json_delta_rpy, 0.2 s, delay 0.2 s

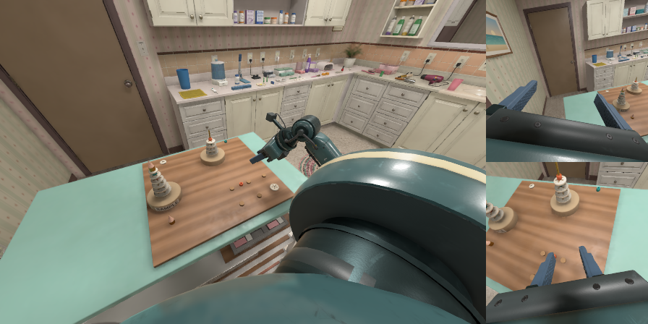R 398 -416 996, 65 17 -74, 26 -97 0, 46. L 338 367 1315, 93 -35 -7, -35 -86 -38, 110. Base. Head -43 40. Camera 91 -58 1362, 56 -52 -64, -68 -73 0

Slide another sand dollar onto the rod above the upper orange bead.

{"right": {"position": {"x": -32.8, "y": -7.5, "z": -23.4}, "rotation": {"roll": 0.5, "pitch": -1.1, "yaw": 1.1}}}
